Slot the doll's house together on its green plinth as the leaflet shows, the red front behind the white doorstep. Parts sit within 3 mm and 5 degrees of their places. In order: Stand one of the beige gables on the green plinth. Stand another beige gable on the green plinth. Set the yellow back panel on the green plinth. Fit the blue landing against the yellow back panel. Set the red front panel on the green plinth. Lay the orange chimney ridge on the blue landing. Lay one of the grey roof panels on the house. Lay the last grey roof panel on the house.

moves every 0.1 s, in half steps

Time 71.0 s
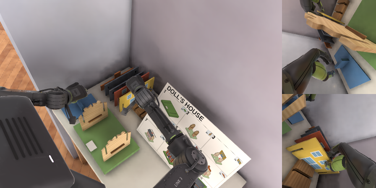C554 R511717413527585545438480576004t515537625i524555626m506557625r490540566l479539559e553677309 L440722402470587540420500440027t515474625i524433625m506432625r490459566l478461560e359667362

Rt500502499i500499499m500499499
Rt501507497i499497498m500498498r500500499l500501499
R501498498499502498500t501512495i498495497m500496497r500500497l501500497
R498488499492502491500t501513495m500495498l501501497
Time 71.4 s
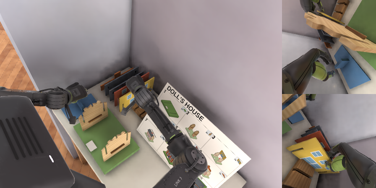C554 R511717413529585543438482577002t515539624i523555625m506557624r490540564l479539557e552677309 L440722402470587540420500440027t515474625i524433625m506432625r490459566l478461560e359667362

R498478501483500486500i499494498r500500497
R496472501482498484500m499495498r500500497l501501498
R496470499483500486500t501511496l500500498
R498466499488500490500r500500497l500500498
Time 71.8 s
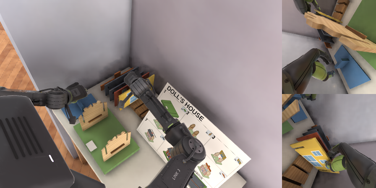C554 R511711414538587533437498578001t515539624i524555625m506556624r490540561l479540555e550670316 L440722402470587540420500440027t515474625i524433625m506432625r490459566l478461560e359667362

R501466498494500494500
R501478498r500501497l500501498
hold
hold
